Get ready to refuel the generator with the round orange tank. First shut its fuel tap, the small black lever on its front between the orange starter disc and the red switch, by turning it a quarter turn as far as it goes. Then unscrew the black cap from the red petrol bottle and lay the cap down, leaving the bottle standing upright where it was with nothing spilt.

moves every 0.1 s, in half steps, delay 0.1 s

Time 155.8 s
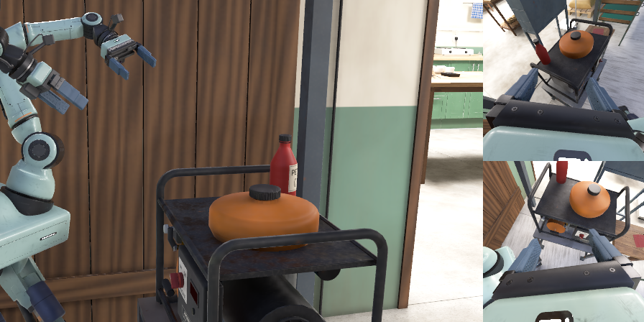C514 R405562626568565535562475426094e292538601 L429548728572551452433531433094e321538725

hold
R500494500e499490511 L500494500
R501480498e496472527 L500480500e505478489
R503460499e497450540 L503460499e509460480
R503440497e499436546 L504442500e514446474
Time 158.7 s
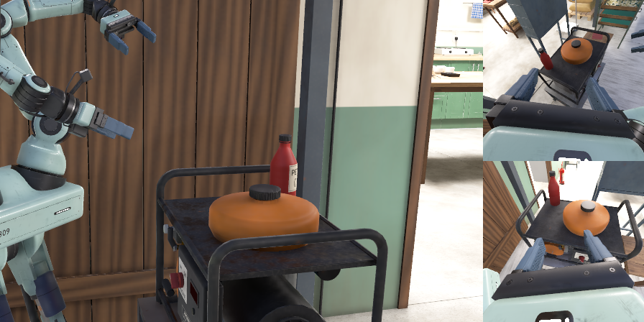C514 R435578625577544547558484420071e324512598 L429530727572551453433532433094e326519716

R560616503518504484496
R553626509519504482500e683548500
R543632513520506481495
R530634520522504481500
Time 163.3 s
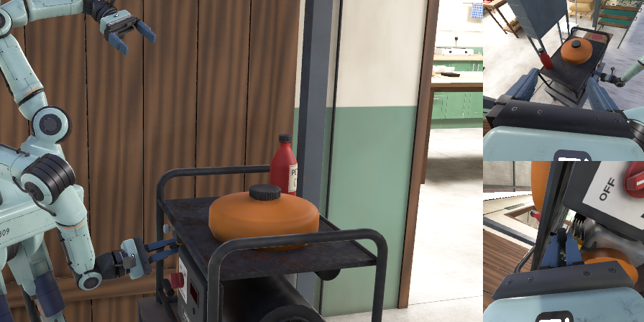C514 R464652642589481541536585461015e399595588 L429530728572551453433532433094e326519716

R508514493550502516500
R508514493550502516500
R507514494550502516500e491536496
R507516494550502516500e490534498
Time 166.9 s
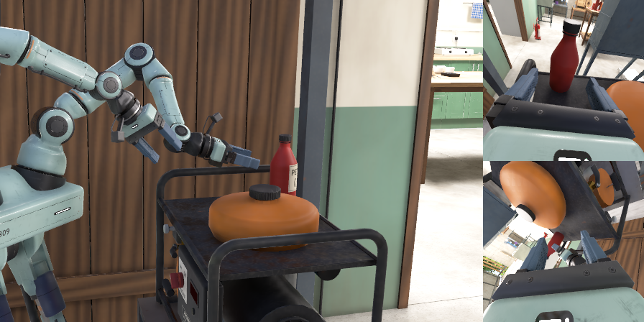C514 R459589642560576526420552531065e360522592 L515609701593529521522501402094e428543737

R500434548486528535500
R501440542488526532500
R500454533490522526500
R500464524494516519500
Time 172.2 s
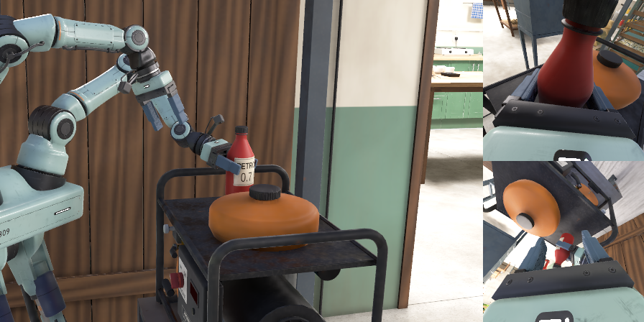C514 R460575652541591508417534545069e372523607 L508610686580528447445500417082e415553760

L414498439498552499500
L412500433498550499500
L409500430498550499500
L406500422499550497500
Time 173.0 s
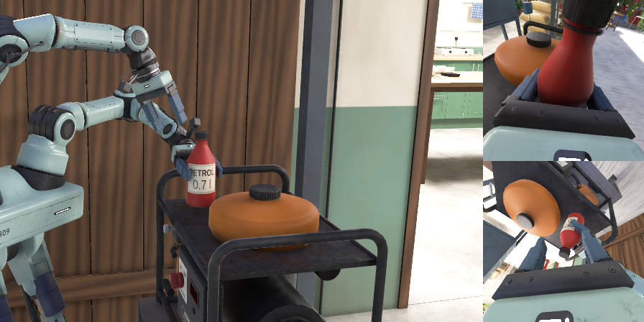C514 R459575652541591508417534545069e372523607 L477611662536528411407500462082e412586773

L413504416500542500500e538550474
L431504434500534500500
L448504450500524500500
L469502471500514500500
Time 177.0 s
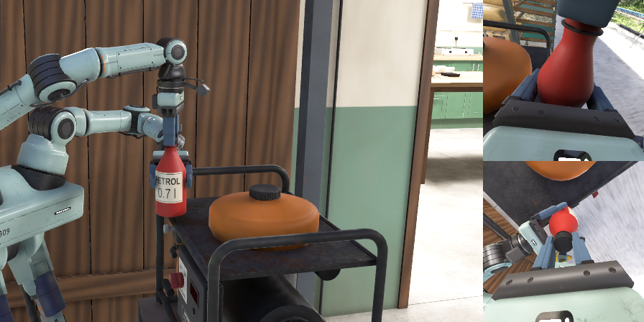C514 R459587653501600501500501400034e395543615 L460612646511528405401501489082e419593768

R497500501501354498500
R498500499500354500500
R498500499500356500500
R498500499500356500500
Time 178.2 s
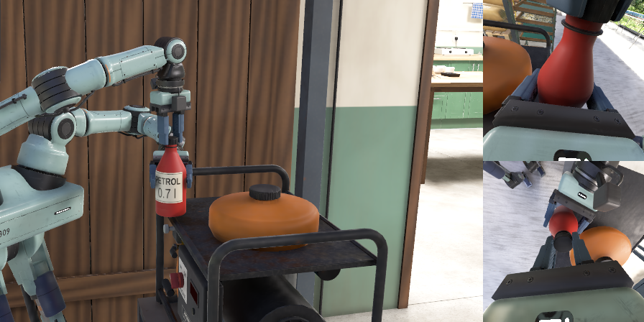C514 R459586653502600501566498575034e398550612 L460612646511528405401501489082e419593768

R500496500498372499500
R500496500500394500500 L500500500
R500496500500432500500
R498498499500464500500
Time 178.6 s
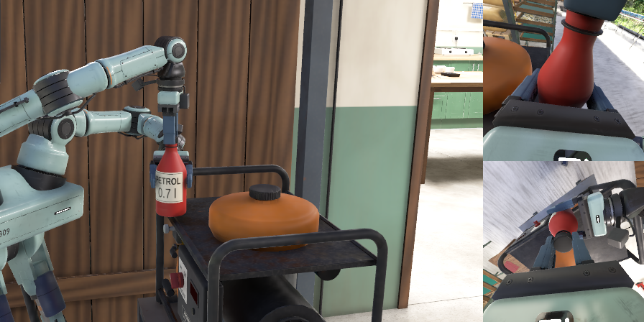C514 R459586652501600501493499600034e399551613 L460612646511528405401500489082e419594768

hold
hold
hold
hold
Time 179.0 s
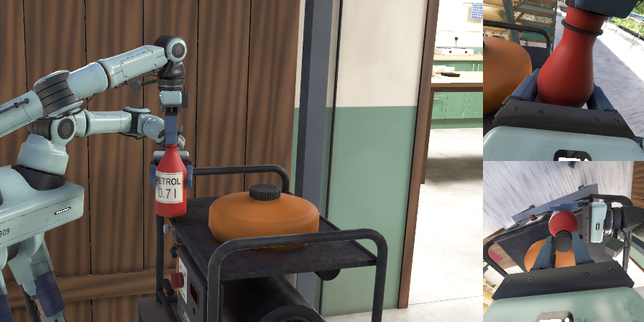C514 R459586652501600501483499599034e399551612 L460612646511528405401500489082e419594768

R502486501501500494500
R504472502502500486500
R511462509505502478500
R515462516507504475500 L501498503500498500500
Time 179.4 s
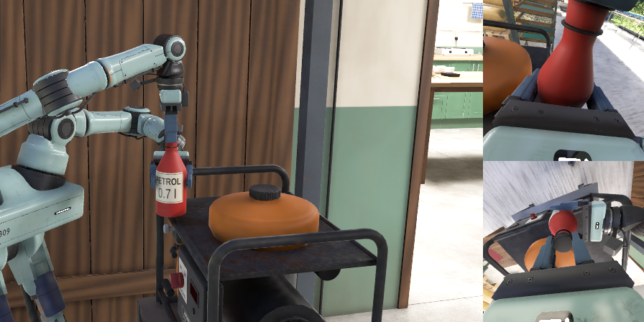C514 R459583653505600502483499599034e398549611 L461612646511528405401500489082e419594768

R519474520507506479500 L517498516500492500500
R520484523506506483500 L536496536500482500500
R521494525506506487500 L562494561500470500500
R521498525505506489500 L582492581500460500500
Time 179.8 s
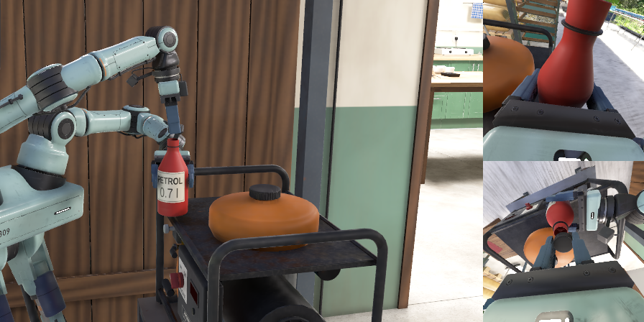C514 R462579655516599505486498599034e397548610 L462612648514528405401500485082e417593769

R520500524505508489500 L594492593500456500500e459454527
R520500523504508491500 L599492596501452498500e464448521
R521500525505508489500 L600492594501452498500e473436512
R522500528505508489500 L595492590500450500500
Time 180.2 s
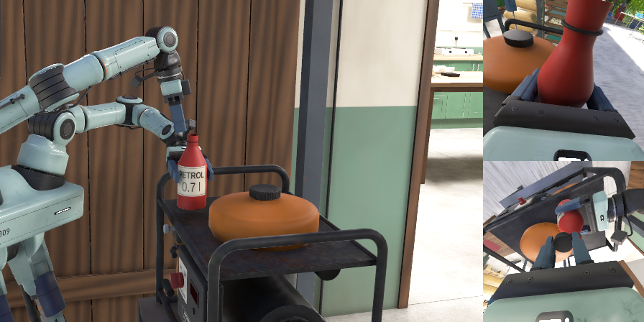C514 R465579659522597507489496599034e397548612 L477611662535528411407500463082e411586774

R525506531505510489500 L594494583500450500500
R529514533507512490500 L590496576500450500500
R531532534506516492500 L589496569500450500500
R531554529506520496500 L586496566500450500500
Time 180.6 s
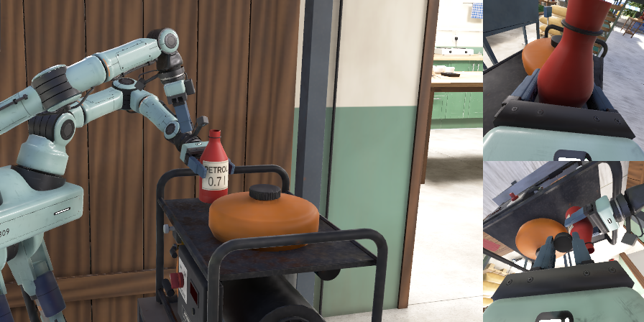C514 R469580664528596508494493600034e398549615 L492610675558528424421500439082e410570772

R522582519503524503500 L584496562500450500500
R513602510501526512500 L581496559501450498500
R505618498500526520500 L581498554501450498500
R500626491498526523500 L580498552501450498500
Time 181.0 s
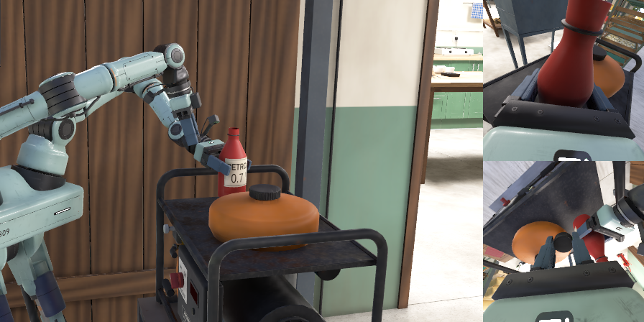C514 R474591668529596507507491599034e401554617 L506610685577528442440500420082e414554762

R497630488498526528500 L577500548500450500500
R496630489496526527500 L576500546500450500500
R496630489496528527500 L572500544500450500500
R495628491497526525500 L571502541500450500500
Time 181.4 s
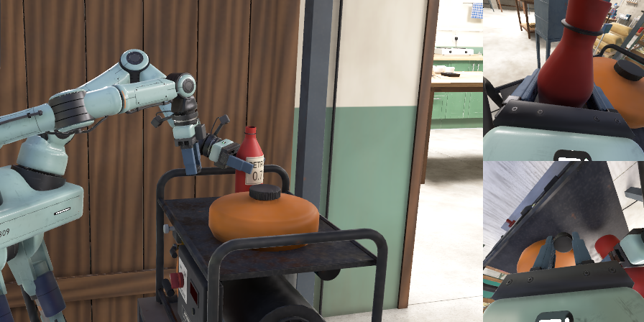C514 R474611666515599503522494597034e405563620 L519610693590527466464500407082e421549752

R495618491499522522500 L569502540500452500500
R496604494499518517500 L569502540499452502500
R497580497 L568502540499452502500
R498560499 L566504539499452502500
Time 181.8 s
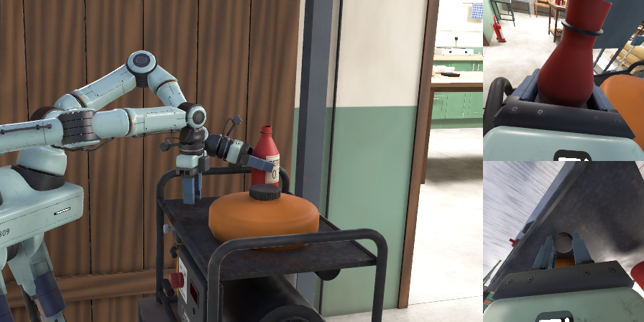C514 R473633665502600500536499593034e409576625 L532610701596526495495500400082e430550742

R498540499 L559516534500456500500
R498526499 L551528528502462501500
R501514498 L534538518501474503500
R501506498499500502500 L516538507
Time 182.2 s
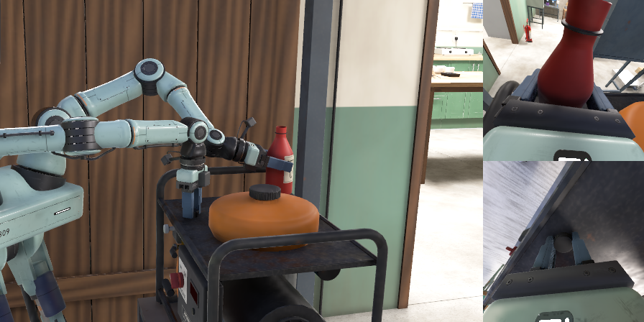C514 R473639665501600500538500593034e409579625 L541611706595527516517500401082e436555736

L504532500
L501524498
hold
R501506498500500500500
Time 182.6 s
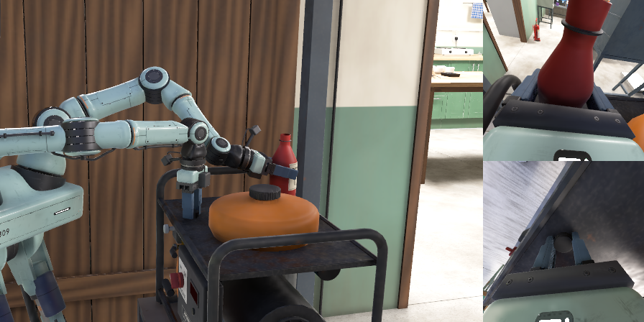C514 R473639665500600500538500593034e409579625 L543617707594528522523500403082e439560734

hold
hold
hold
R501506498500500500518 L500502500500500500512
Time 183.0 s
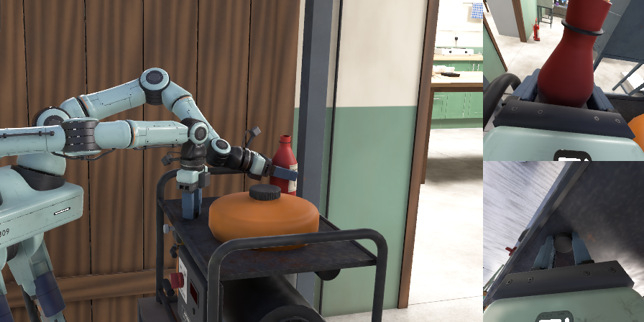C514 R473639665500600500538500593034e409579625 L543618707594528522523500403082e439561734

hold
hold
L500502500
R500492500
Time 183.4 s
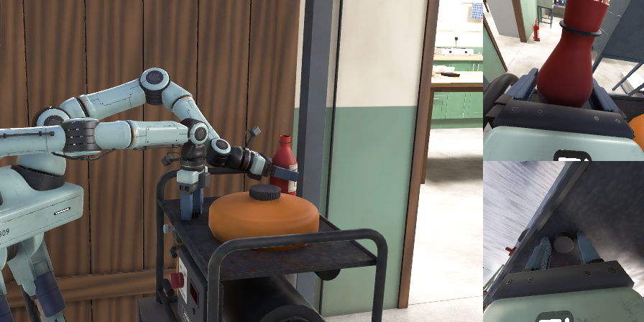C514 R473640665500600500538500593052e409579625 L543618707594527522523500403094e439561734

R500472500
R498444490500500496500 L488498497
R491418476501500489500 L468490492
R482408452501500478500e477438395 L439482485
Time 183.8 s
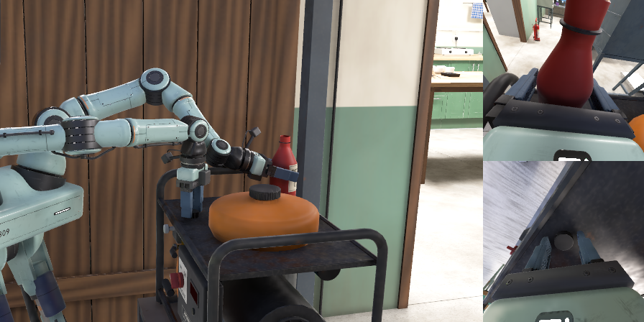C514 R473637664501600500538500593052e409577625 L543618707594528522523500403094e439561734

R473412428503500469500 L410472476
R466422410503500460500 L392464471499500502500
R461430403505500456500 L384456469498500505500
R459436407504500458500 L390450472497500512500
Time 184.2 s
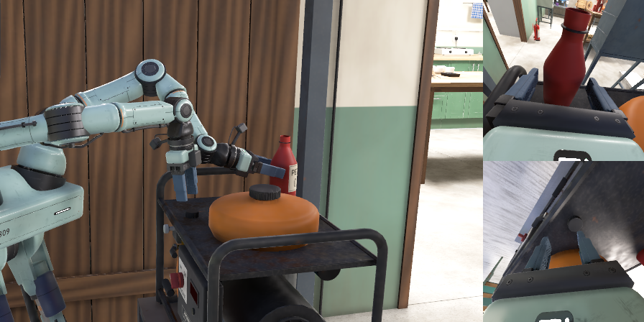C514 R470622655516599501537493593052e403567605 L531614704594528522523500403094e435553735

R462442415502500461500 L402446473495500520500
R469452429502500468500 L422448478495498524500
R475462445501500474500 L444456483495498524500
R484474464501500483500 L464468488496498518500
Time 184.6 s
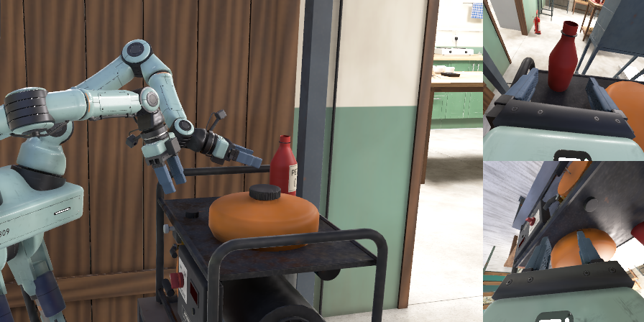C514 R463612639540592502534483592052e387555582 L513605700590538521523500403094e423535734

R491486481
hold
hold
hold
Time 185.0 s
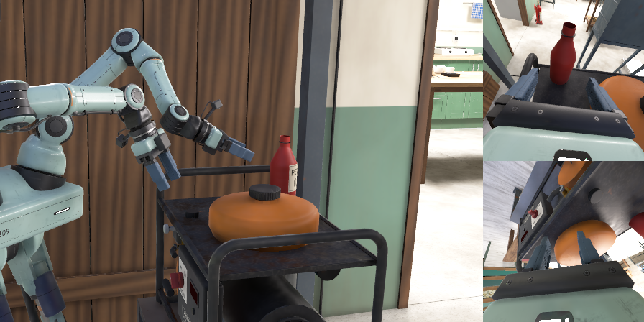C514 R461609636545589502533480592052e384554579 L510602699588543521523500403094e420532733

hold
R500500500
L500500500
hold
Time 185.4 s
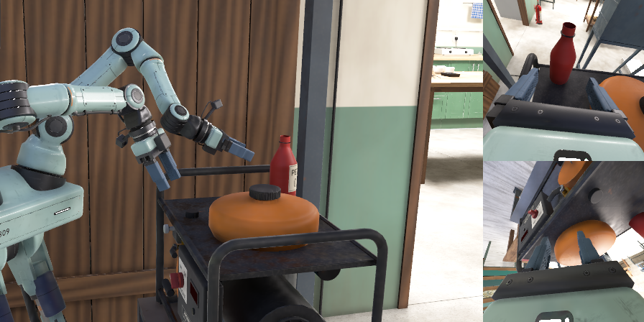C514 R461609636545589502533481592052e384554579 L510602699588543521523500403094e420532732

hold
hold
hold
hold
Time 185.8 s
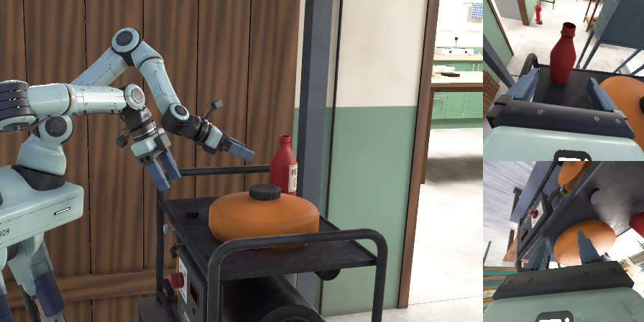C514 R461609636545589502533481592052e384554579 L510602699588543521523500403094e420532732

done
